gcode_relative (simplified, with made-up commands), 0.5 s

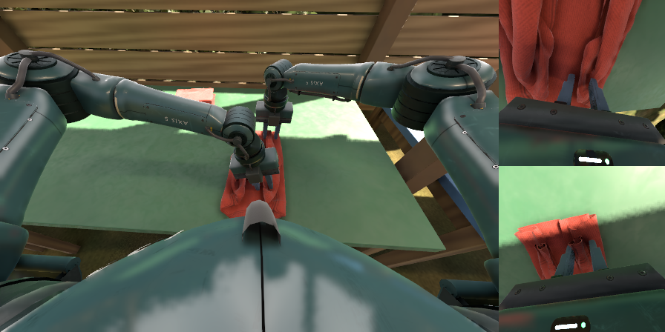R 568 -49 34, 4 0 -100, -2 -100 0, 28. L 358 -25 30, -1 -29 -96, -1 -96 29, 28. Base. Head 3 52. Camera 105 4 434, 62 3 -78, 5 -100 0

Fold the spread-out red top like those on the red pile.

T1 G91 G1 X-0.1 Y1.3 Z20.5 A0.0 B0.0 C0.0 S30.6
T2 G91 G1 X0.8 Y7.8 Z19.1 A0.0 B0.0 C1.3 S27.6
